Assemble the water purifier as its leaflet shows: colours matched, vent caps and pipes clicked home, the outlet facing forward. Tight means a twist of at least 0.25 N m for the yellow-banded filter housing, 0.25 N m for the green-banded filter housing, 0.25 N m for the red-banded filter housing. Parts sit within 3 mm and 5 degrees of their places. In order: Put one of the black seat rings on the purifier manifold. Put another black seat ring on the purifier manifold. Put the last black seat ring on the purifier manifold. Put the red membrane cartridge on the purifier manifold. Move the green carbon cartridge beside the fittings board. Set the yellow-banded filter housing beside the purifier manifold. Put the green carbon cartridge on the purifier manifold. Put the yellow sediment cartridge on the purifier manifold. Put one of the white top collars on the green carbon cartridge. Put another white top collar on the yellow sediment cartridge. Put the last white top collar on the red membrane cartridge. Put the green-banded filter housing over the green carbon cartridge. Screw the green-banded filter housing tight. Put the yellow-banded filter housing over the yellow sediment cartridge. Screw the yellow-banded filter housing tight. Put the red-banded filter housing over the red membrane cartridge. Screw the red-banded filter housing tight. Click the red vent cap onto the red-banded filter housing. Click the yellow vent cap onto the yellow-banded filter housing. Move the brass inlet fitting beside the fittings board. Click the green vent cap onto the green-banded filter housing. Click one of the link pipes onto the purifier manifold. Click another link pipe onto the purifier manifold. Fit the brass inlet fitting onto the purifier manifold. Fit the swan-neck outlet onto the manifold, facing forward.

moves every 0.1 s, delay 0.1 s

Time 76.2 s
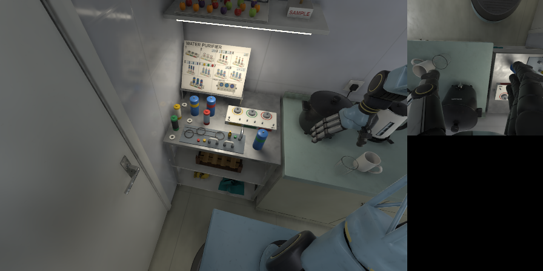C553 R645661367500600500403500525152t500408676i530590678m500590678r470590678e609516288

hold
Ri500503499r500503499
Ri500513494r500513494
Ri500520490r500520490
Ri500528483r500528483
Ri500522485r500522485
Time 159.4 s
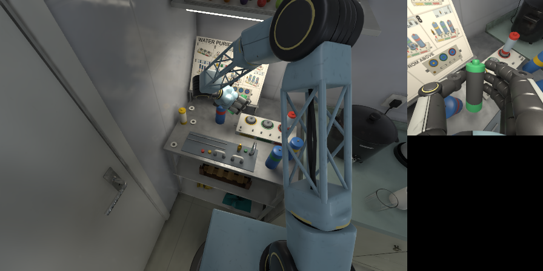C553 R551666428571558539546503411035t500470675i530528678m500529678r470528678e552539341

R550517494513499475500
R550517494512499475500
R550517495512500475500
R549516495512500476500e488551531
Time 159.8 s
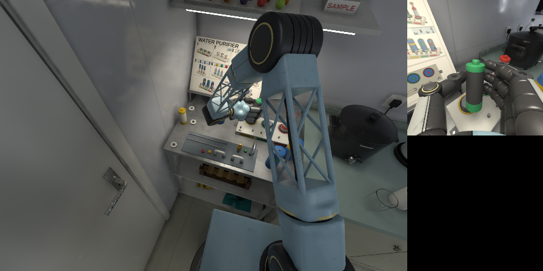C553 R573672426585521548549502413035t500470675i530528678m500529678r470528678e544551350

R543514496511499479500e494550528
R536512496509499482500e495545523
R522511497506500488500e496535516
R511511498503500494500
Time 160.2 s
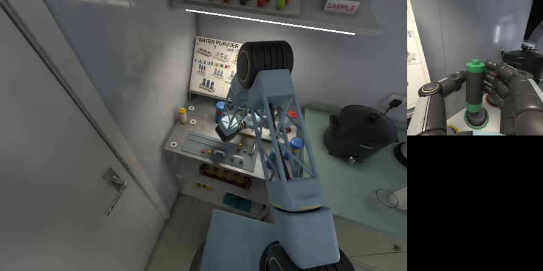C553 R590677424586489549550501413035t500470675i530528678m500529678r470528678e540571361

R505507499
R502502500500500499500
hold
R500500499
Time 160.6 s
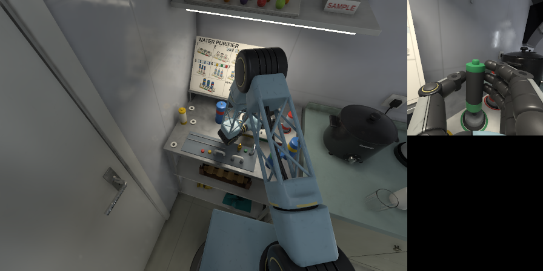C553 R592679424586485549550501413035t500470675i530528678m500529678r470528678e540577363

hold
hold
R501505499
R501510498
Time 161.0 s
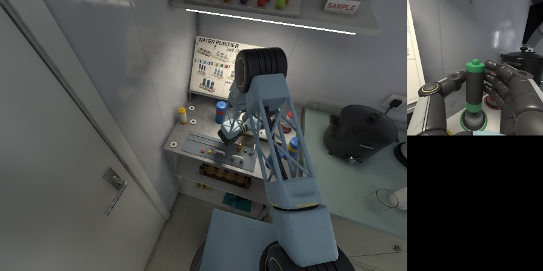C553 R592679424586485549550501413035t500470675i530528678m500529678r470528678e540577363

R501511499
R500510499
R500510499
R500509500
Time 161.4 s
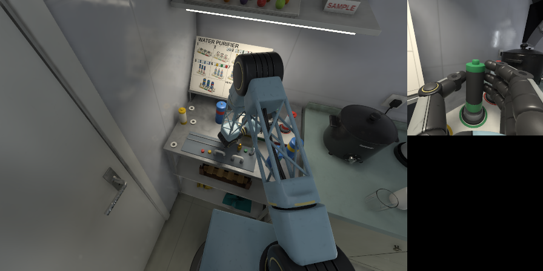C553 R592684424586485549550501413035t500470675i530528678m500529678r470528678e539581365

R500505500
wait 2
R500501500t500508498i500494499m500495499r500495499
Rt500501500i500499500m500499500r500499500
Rt500499500i500501500m500501500r500501500
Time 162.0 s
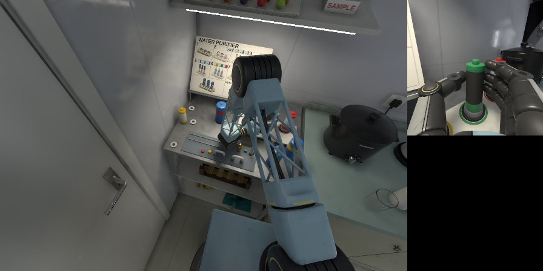C553 R592686424586485549550501413037t500469675i530529679m500529678r470528678e539583366

hold
Rt500499500i500501500m500501500r500501500
Ri500501500m500501500r500501500
Rt500495500i500505500m500505500r500505500
Rt500491500i500509499m500507500r500507500
Rt500493500i500507499
Ri500503500m500503500r500504500
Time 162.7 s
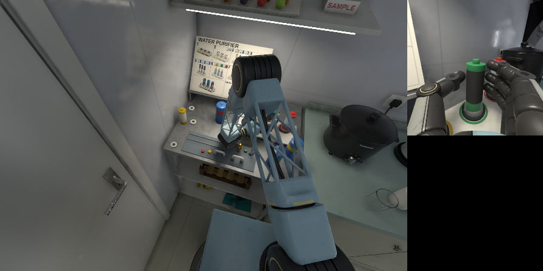C553 R592686424586485549550501413047t500464676i530534679m500534678r470534678e539583366

hold
hold
R500495500
R500487500e504488496
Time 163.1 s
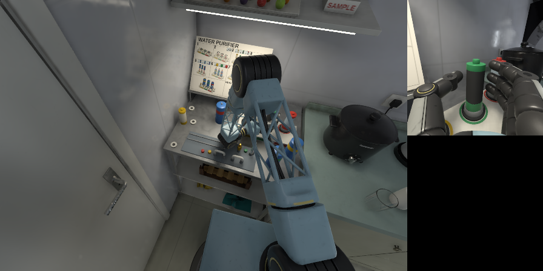C553 R592686424586485549550501413054t500460676i530538678m500537678r470537678e539583366

R500480499e505481494
R501476500e503478492
R501475500e502477491
R500473500e502476489
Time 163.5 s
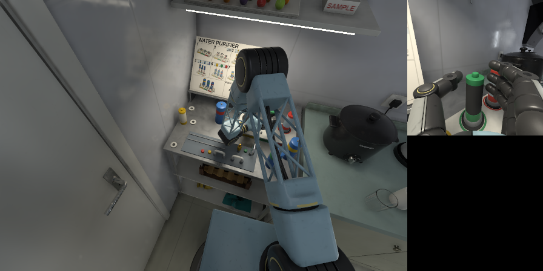C553 R592677424586485549550501413054t500460676i530538678m500537678r470537678e540576363

R500474500
R499478500500500501500
R492482501499500504500
R481485501498500508500
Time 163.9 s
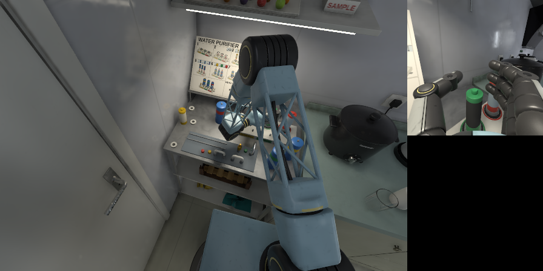C553 R592667424586487549550501413054t500460676i530538678m500537678r470537678e541566358

R468489503497500514500e502468481
R457494504495500519500e505466478
R452498505494500523500e506467477
R449501505493500524500e507471479
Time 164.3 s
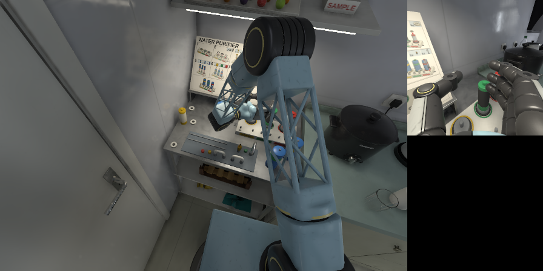C553 R576664425586510550549507413054t500460676i530537678m500537678r470537678e541553351

R449502506493500524500e508476483
R450504506493501524500e510481486
R451505506493501524500e511486489
R451505506493501524500e512489492
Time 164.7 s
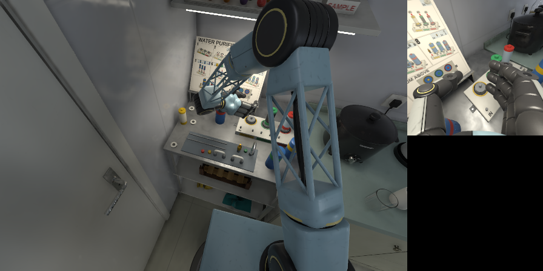C553 R554666427577544546544515412054t500460676i530537678m500537678r470537678e544543343

R451506505493502524500e514493496
R451506506492502524500e515497499
R451506507492502524500e516501502
R451506507492503524500e518505506
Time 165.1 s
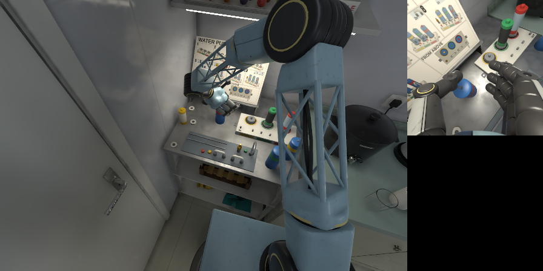C553 R531669429558572538535519408054t500460676i530537678m500537678r470537678e549541341

R452507506491504524500e519510510
R452508506491504524500e519514513
R453508507491503523500e519518515
R453508507491503523500e520523518
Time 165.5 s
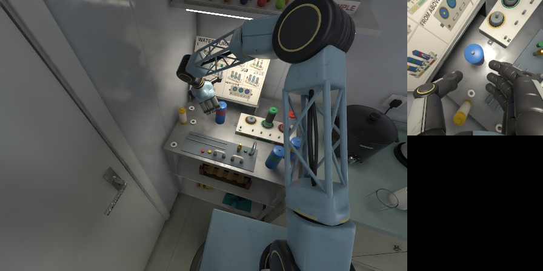C553 R509672431532592525523518404054t500460676i530537678m500537678r470537678e555545346

R452509507490504523500
R453510506490505523500
R454511506490504522500
R457512506490504521500
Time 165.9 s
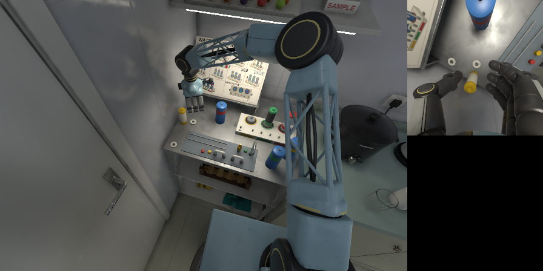C553 R487675434501600510513509401054t500460676i530537678m500537678r470537678e561556354

R465513505491503518500
R476513503494502513500
R487510502497501507500
R496506500499501503500
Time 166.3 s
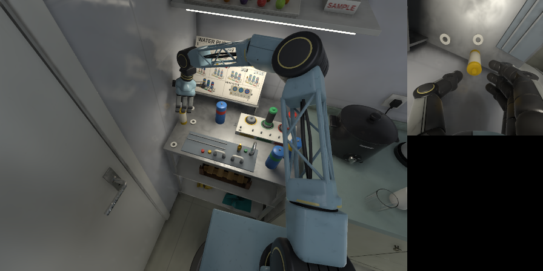C553 R472680435480598499508501400054t500460676i530537678m500537678r470537678e565570362

hold
R501500499500500501500
hold
R499505500
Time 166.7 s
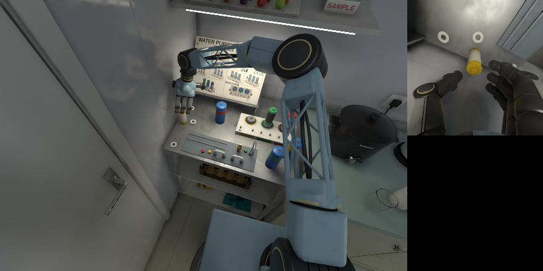C553 R472681435478598499507500400054t500460676i530537678m500537678r470537678e565571363

R498513499
R497520499
R498524499
R500521500
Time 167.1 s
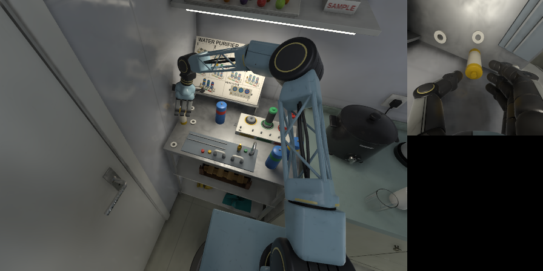C553 R471687435478598498507500400054t500460676i530537678m500537678r470537678e565574364

R501515500
R501509500
hold
hold
